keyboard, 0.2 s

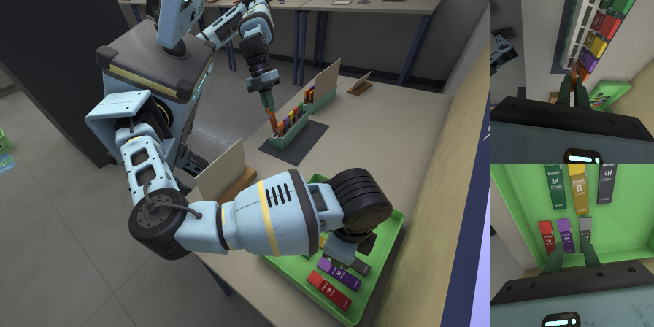R 140 506 190, 5 100 -1, 59 -2 81, 34. L 29 450 694, 18 90 -40, 78 -38 -49, 8. Base. Camera 582, -10 72 69, 99 13 0

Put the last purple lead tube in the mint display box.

R> f3 s15 i1 e2 j2 L> x2
